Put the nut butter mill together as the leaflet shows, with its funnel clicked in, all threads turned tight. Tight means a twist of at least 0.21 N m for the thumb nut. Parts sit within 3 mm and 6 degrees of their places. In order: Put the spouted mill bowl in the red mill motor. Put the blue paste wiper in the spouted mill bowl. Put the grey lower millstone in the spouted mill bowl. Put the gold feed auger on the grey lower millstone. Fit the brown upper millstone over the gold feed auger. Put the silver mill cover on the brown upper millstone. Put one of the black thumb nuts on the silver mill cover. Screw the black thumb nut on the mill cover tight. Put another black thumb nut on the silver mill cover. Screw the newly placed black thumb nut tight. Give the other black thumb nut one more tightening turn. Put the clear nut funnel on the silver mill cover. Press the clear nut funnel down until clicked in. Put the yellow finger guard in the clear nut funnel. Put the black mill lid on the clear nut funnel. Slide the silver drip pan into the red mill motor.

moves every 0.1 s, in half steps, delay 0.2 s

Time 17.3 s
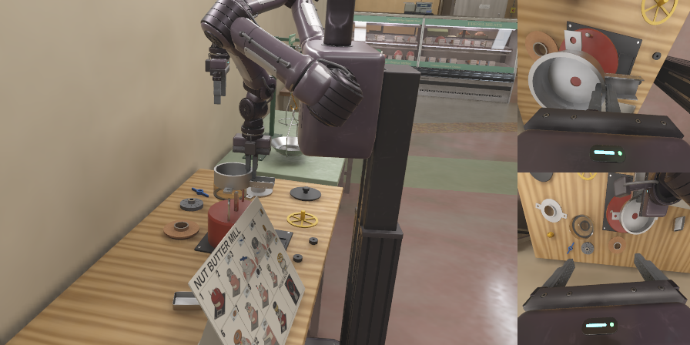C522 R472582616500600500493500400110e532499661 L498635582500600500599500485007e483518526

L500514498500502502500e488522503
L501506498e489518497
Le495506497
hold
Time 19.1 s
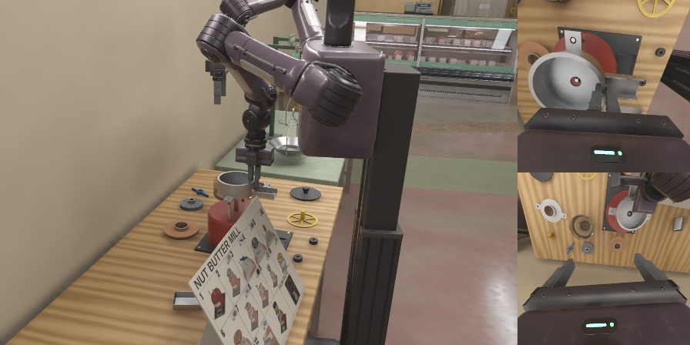C522 R472582616500600500493500400110e532499661 L501643583499600500597501474007e479527529

L501548498e481572496
L503544497e484570494
L501534498e490556494
L501526498e495538497
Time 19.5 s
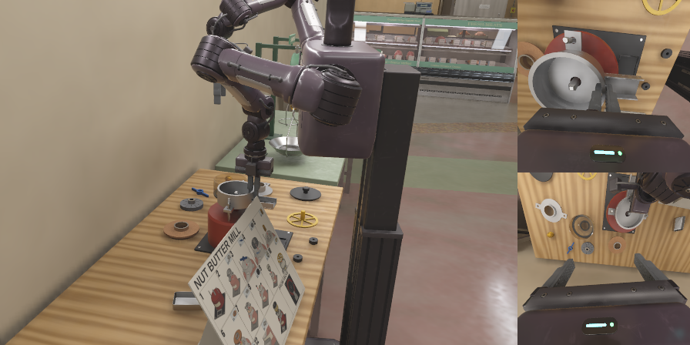C522 R472582616500600500493500400110e532499661 L501653583499600500596501474007e475540529

L503518497e497532497
L501508498e500516500
hold
hold
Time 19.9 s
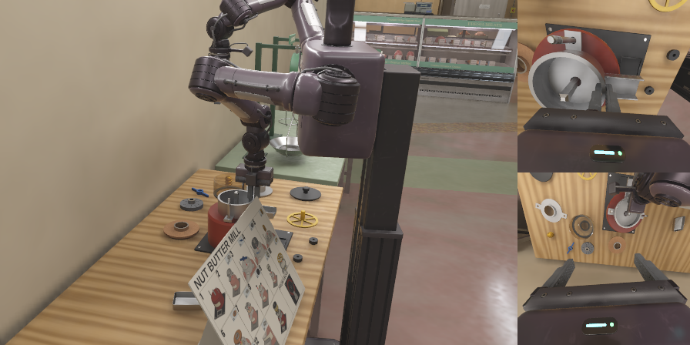C522 R472582616500600500493500400110e533499661 L501660583499600500597501474007e474551527

hold
L501502498500500500524
hold
hold
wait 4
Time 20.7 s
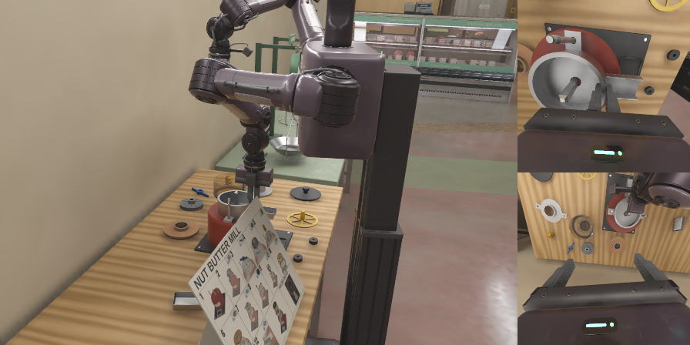C522 R472582616500600500493500400110e533500661 L501660583500600500597500474007e474551527

hold
hold
hold
hold
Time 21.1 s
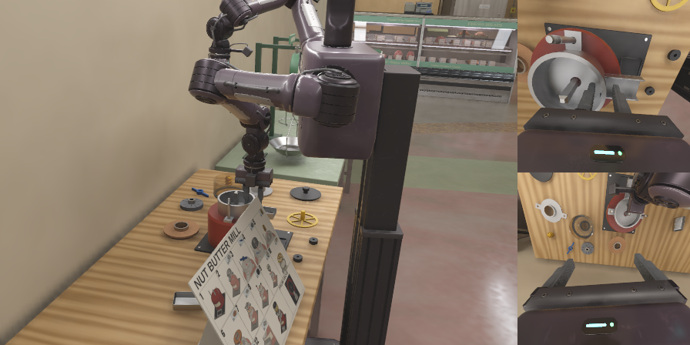C522 R472582616500600500493500400110e533500661 L501661583500600500597500474031e474551527

hold
L501464498e494492485
L499430494500498500500
L481418472500484500500
L460426444500468500500
L439454420500454500500
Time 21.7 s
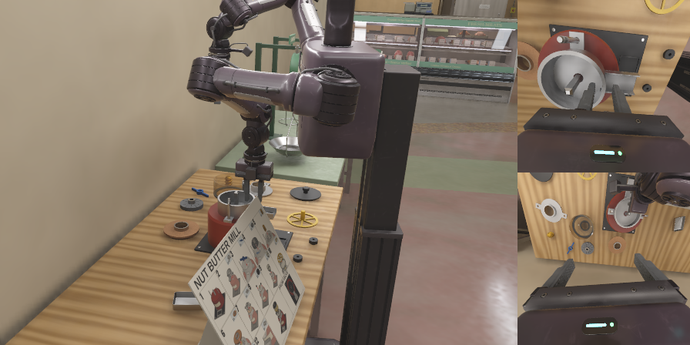C522 R472582616500600500493500400110e532499661 L500653583500600500597500475031e473548524

L429482404500446500500
L426500399500442500500
L424504399500442500500
L427506401500442500500
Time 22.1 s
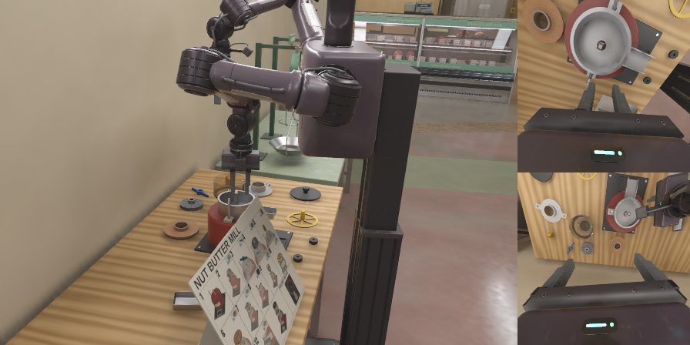C522 R472582616500600500493500400110e532500661 L488643567500600500600500507031e469542503

L427506400498442500500
L427508400498442500500
L427508401500442500500
L427508401500442500500e532504428
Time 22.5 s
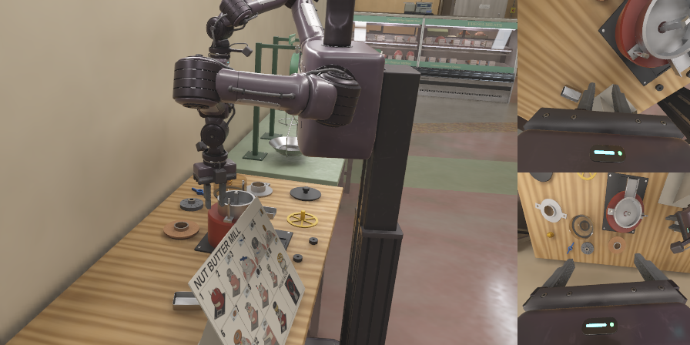C522 R472582616500600500493500400110e533500661 L471644545500600500587500549031e472543478

L426508399500442500500e532502439
L425508401500442502500e530506447
L425508403499442502500e524518461
L425508403498442500500
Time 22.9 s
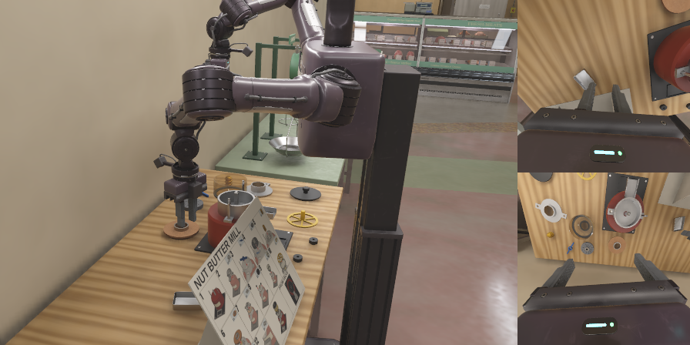C522 R472582616500600500493500400110e533500661 L454646523500600500557500582031e480544461

L427508402500442500500
L427508402500444500500
L430508408500446500500
L446518429499458502500
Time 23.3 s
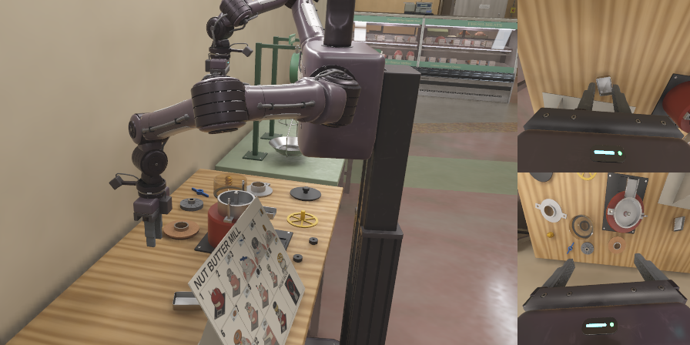C522 R472582616500600500493500400110e533500661 L437648501500600500515500599031e485548453

L466526453499472502500
L487518479
hold
L503498503
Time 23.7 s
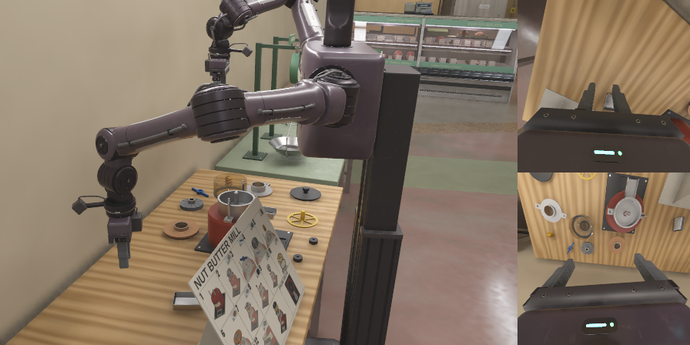C522 R472582615500600500493500400110e533500661 L425653484500600500482500598031e484552453

L502498501500500500500
hold
hold
hold
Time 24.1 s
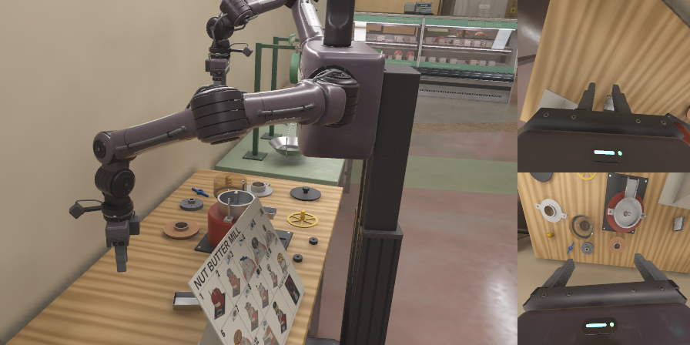C522 R472582616500600500493500400110e533500661 L424653484500600500481500598031e484552453

hold
L503498503
L503496505
hold
hold
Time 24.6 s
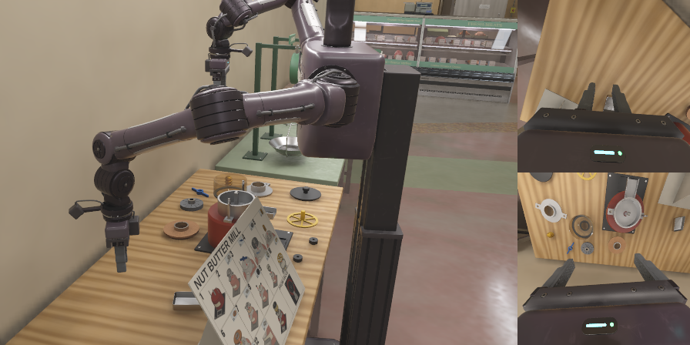C522 R472582616500600500493500400110e533500661 L424653484500600500481500598031e484552453

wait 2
R501498504
R498496511499500502500
R496494517
R496494526499500504500e511498503
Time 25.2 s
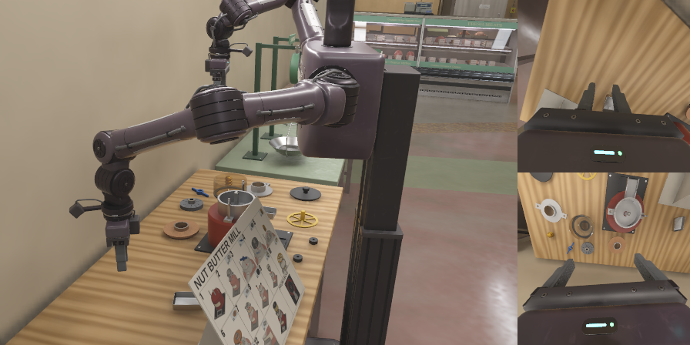C522 R472582616500600500493500400110e533500661 L424653484500600500481500598031e484552454

R493492532498502507500e518500508
R492490537496502507500e521504511
R490490546496500507500e524508513
R490490552496500509500e526510514
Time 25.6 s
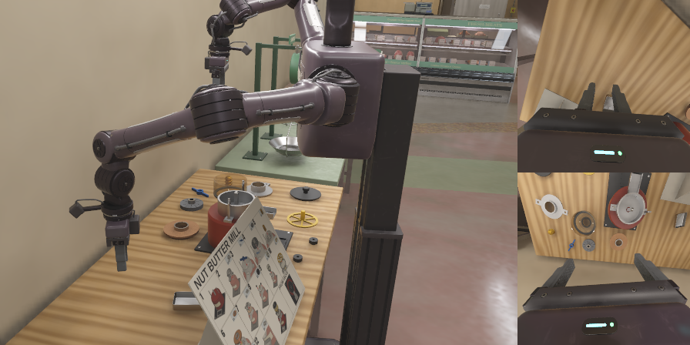C522 R470581621497600498493498400110e537500663 L424653484500600500481500598031e484552454

R491490558496500509500e529512518
R493492563495498512500e531516519
R496496567495498512500e534522521
R500500568495498512500e534526521
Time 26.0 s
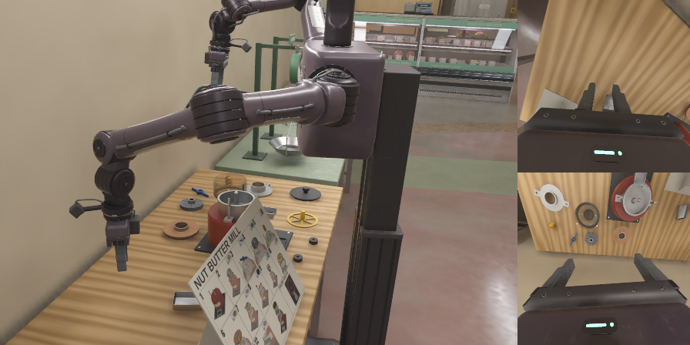C522 R468579630491600495493494400110e544503667 L424653484500600500481500598031e484552454

R502504567495496512500e534530523
R504510567493494512500e532534523
R506518566493492512500e530538524
R507526562493492512500
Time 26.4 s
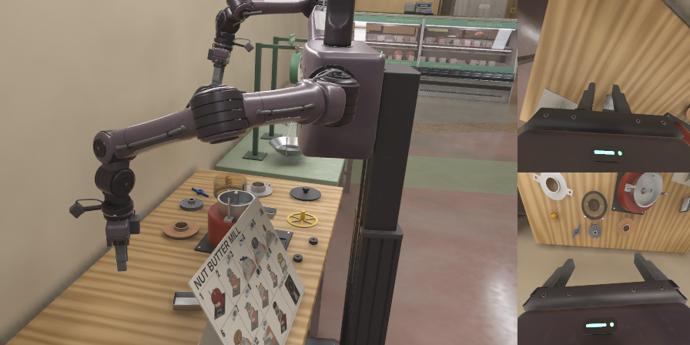C522 R466579645483598490496489401110e553510673 L424653484500600500481500598031e484552454

R507534556492490510500
R507544548494486510500
R507552539495482512500e514560523
R507558527495480512500e506566523
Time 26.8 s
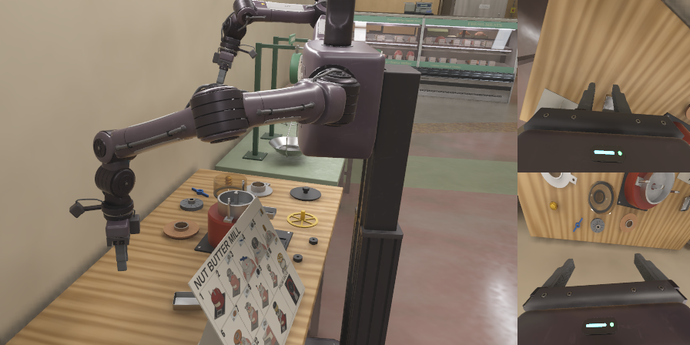C522 R467585661475595481505481402110e561520679 L424653485500600500481500598031e484552454

R504564516494476510500e497564521
R499570506496472509500e488564519
R495572495498470509500e478566518
R492574483498468509500e473562515
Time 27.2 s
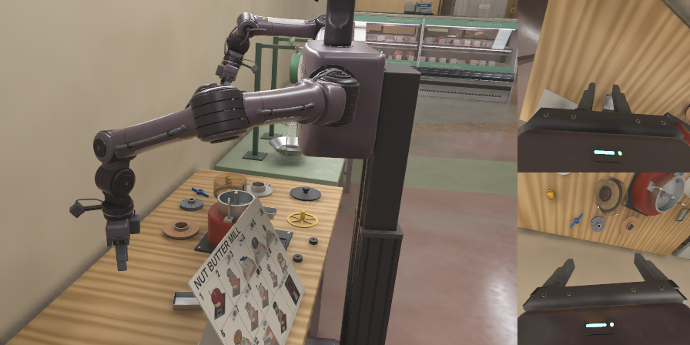C522 R467598668471591472522477405110e564533683 L424653485500600500481500598031e484552454

R490572474500464508500e466560514
R490570467502460510500e459558510
R487566462504458509500e454550507
R486564460506458509500e449542502
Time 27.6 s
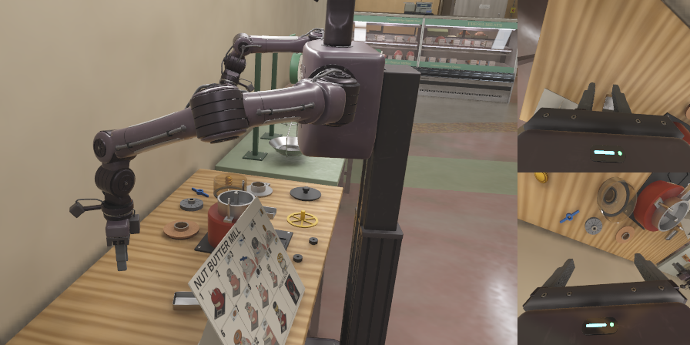C522 R465615665473589463547478414110e559546686 L424653485500600500481500598031e484552454

R486560460508456508500e447538501
R486554460512454507500e444532499
R485548464514454509500e441518496 L504500499
R485540473514454509500e443508493
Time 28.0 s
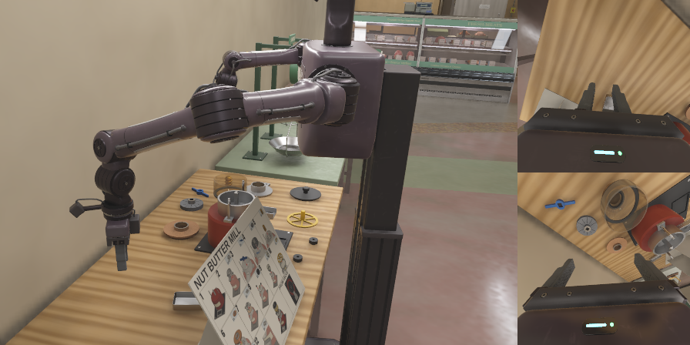C522 R462628658479589459570484431110e549555687 L424653485500600500481500598031e484552454

R490538478516454506500e444504491
R490532486518456506500e442496491
R492526494518458506500e450492489
R490522502520460505500e454488487
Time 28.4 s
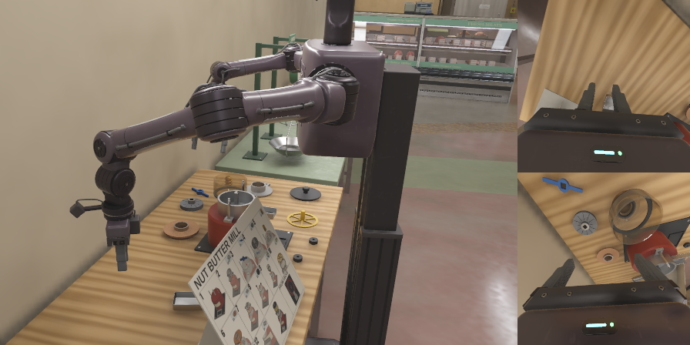C522 R458638651488592462591495459110e537557686 L424653485500600500481500598031e484552454

R492518508519462504500e453482485
R491510514519464504500e457482486
R493506520519466502500e460482487
R493504522519470502500e463478484
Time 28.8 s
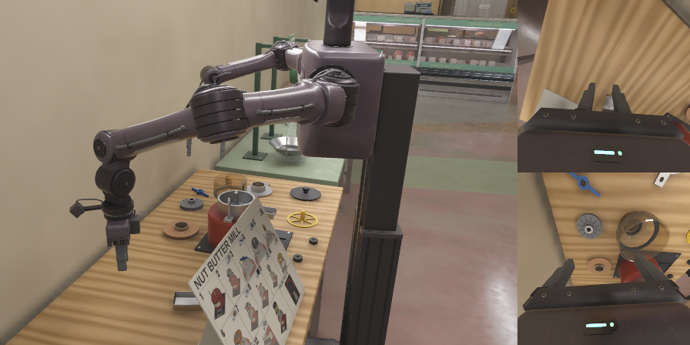C522 R455645651496597474600503494110e528554683 L424653485500600500481500598031e484552453

R492500525519474502500e468478487
R494496524517476502500e474482488
R495496524515480501500e477482489
R495494522513484501500e479484489
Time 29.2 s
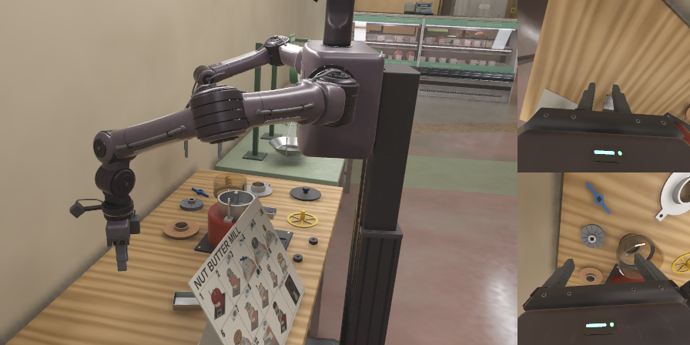C522 R453646656499599488598503518110e521550681 L424653485500600500481500598031e484552453

R494494518510486500500e481486490
R497496515508490500500e483490490
R498494511506494501500
hold
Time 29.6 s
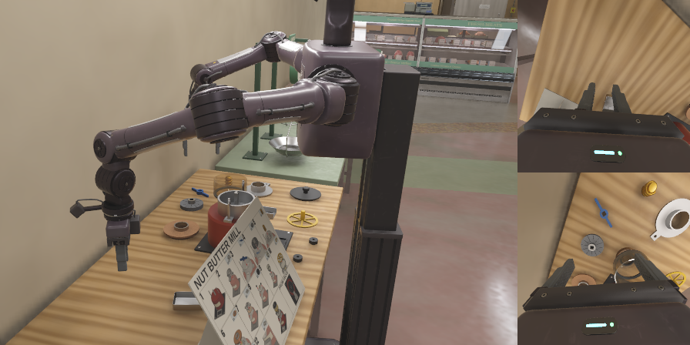C522 R452645661500600496595501531110e518547679 L424653485500600500481500598031e484552453

R504498501500498500500
hold
hold
hold
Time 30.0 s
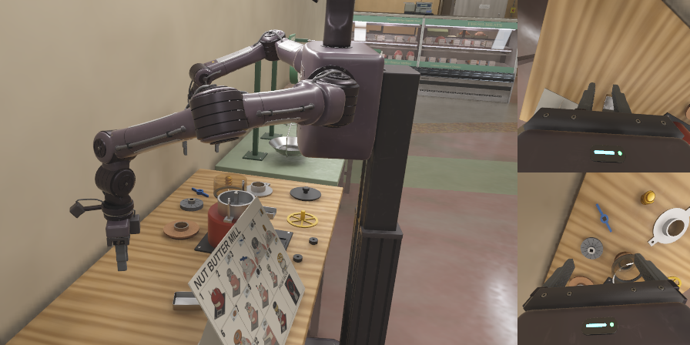C522 R451645663500600500594500535110e518545679 L424653485500600500481500598031e484552453

hold
hold
R503496497
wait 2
R502502501500500500460
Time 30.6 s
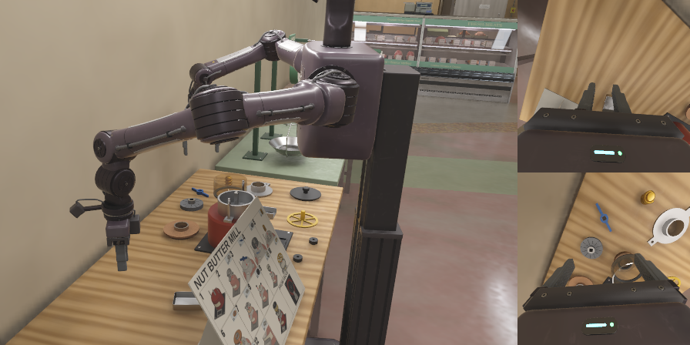C522 R451645663500600500594500535110e518546679 L424653485500600500481500598031e484552453

R500522510500500500460
R497546521502500500460
R494580534502500500460e470538489
R490606544500500500460e463554482 Le493498506
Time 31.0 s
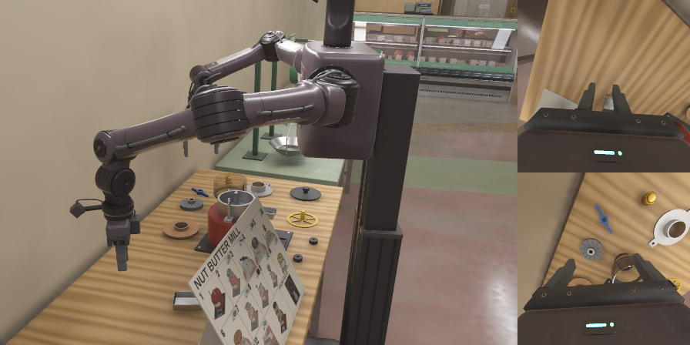C522 R451648664500600500594500535099e517546679 L424653484500600500481500598031e484552453

R491618547500502500469e454558472
R490614546e457566467
R493594532e468566469
R498570519
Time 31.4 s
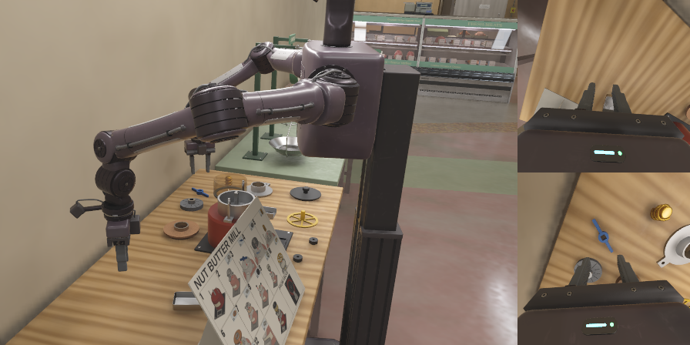C522 R449668673501600500594499535048e510556675 L424653484500600500481500598031e484552454

R500536508
R502510501
hold
hold
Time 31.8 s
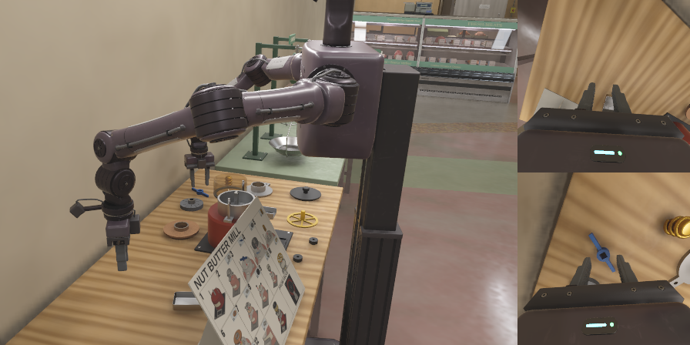C522 R447685678501600500594499534046e505567670 L424653485500600500481500598031e484551453

R501516498
R501534498
R501538498500498502500
R502528500
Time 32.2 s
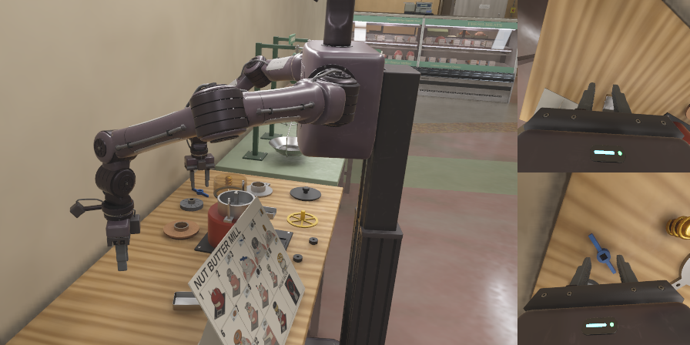C522 R447688678501600500594499534046e505568669 L424653485500600500481500598031e484551453

R504514499
hold
R502498500
hold
